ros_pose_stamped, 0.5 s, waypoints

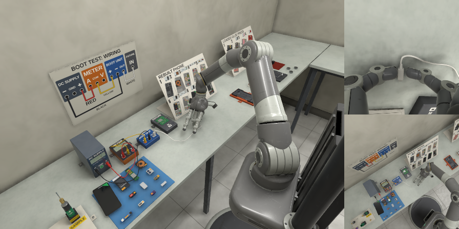R 510 -301 830, -2 29 -96, -8 95 29, 15, tips 0 -20 157, 30 124 157, 0 18 160, -30 125 157. Base. Camera 84 592 1721, 43 -64 -63, -85 -52 -6
pose: {position: {x: 0.5102, y: -0.3009, z: 0.8305}, orientation: {x: 0.039, y: -0.989, z: -0.145, w: 0.006}}
gripper: {position: 0.0145}
thumb: {thumb_x: 0.0000, thumb_y: -0.0196, thumb_z: 0.1571}
index: {index_x: 0.0303, index_y: 0.1242, index_z: 0.1572}
middle: {middle_x: 0.0000, middle_y: 0.0182, middle_z: 0.1604}
ring: {ring_x: -0.0303, ring_y: 0.1247, ring_z: 0.1570}
base: {forward: 0.0000, left: 0.0000, turn_left: 0.000}

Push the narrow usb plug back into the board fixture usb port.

pose: {position: {x: 0.5092, y: -0.3004, z: 0.8257}, orientation: {x: 0.039, y: -0.994, z: -0.107, w: 0.005}}
gripper: {position: 0.0164}
thumb: {thumb_x: 0.0000, thumb_y: -0.0214, thumb_z: 0.1580}
index: {index_x: 0.0303, index_y: 0.1251, index_z: 0.1563}
middle: {middle_x: 0.0000, middle_y: 0.0183, middle_z: 0.1603}
ring: {ring_x: -0.0303, ring_y: 0.1249, ring_z: 0.1564}
base: {forward: 0.0002, left: 0.0000, turn_left: 0.000}
